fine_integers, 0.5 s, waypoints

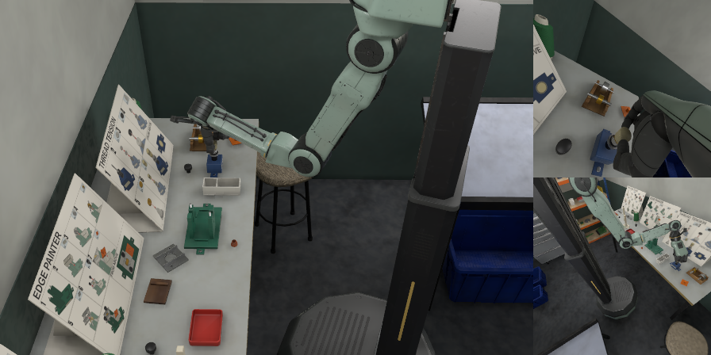R 598 -166 94, 2 0 -100, 8 -100 0, 8, tips 18 37 128, 24 75 130, 8 53 77, -14 51 68. Base. Camera -103 1222 1313, 26 -70 -66, -94 -34 -1
59779,-16596,9430,-31365,-1287,-301,806,1782,3659,12779,2372,7463,13001,823,5288,7665,-1351,5077,6766,0,0,0

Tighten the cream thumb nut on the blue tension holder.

59571,-16303,9425,-30937,5338,-243,0,2472,5186,12092,2684,5759,12147,824,5370,7579,-1351,5171,6696,-11,2,1
